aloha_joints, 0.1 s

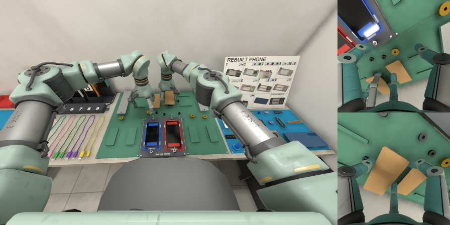R joints 89 -8 -98 30 -116 103 94, 641 11 43, 0 -1 -100, -3 100 -1, 75, tips 0 -52 146, 38 22 146, -35 21 146. L joints 93 26 -94 87 -121 106 119, 547 123 74, -1 0 -100, -4 100 0, 101, tips 0 59 147, 51 -29 147, -51 -29 147. Torso joints 286. Base. Head 0 48. Camera 107 2 516, 66 0 -75, 0 -100 0
[1.626, 0.453, -1.641, 1.520, -2.106, 1.852, 2.085, 0.71, 0.000, 0.059, 0.147, 0.051, -0.029, 0.147, -0.051, -0.029, 0.147, 1.561, -0.145, -1.708, 0.516, -2.029, 1.805, 1.633, 0.53, 0.000, -0.052, 0.146, 0.038, 0.022, 0.146, -0.035, 0.021, 0.146, 0.286, 0.000, 0.000, 0.000, 0.000, 0.837]

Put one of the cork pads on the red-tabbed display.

[1.649, 0.403, -1.688, 1.273, -2.055, 1.818, 1.900, 0.72, 0.000, 0.059, 0.147, 0.051, -0.029, 0.147, -0.051, -0.029, 0.147, 1.611, 0.001, -1.673, 0.890, -2.060, 1.836, 1.844, 0.43, 0.000, -0.045, 0.146, 0.034, 0.015, 0.145, -0.034, 0.018, 0.146, 0.287, 0.000, 0.000, 0.000, 0.000, 0.837]
